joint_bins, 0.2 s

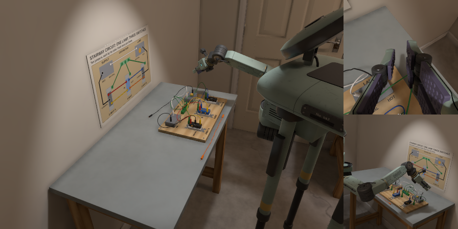R joints 66 94 -69 103 -113 71 42, 873 -136 178, 76 -3 -65, -4 -100 -1, 17. Torso joints 618. Base. Camera -268 848 823, 69 -48 -54, -58 -81 -2

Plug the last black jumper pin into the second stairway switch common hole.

104 143 123 122 131 157 166 36 128 128 128 128
